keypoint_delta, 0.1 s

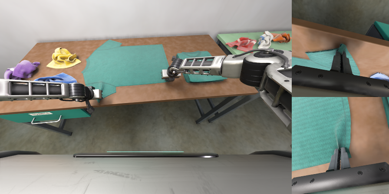R 150 522 483, -4 90 43, 100 0 9, 5. L -300 522 327, -4 90 42, -100 0 -9, 4. Base. Head 0 58. Camera 1339, 0 85 53, 100 0 0

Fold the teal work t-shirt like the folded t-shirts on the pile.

R499495498496500498504500499 L500496498503500499494500498 E500500
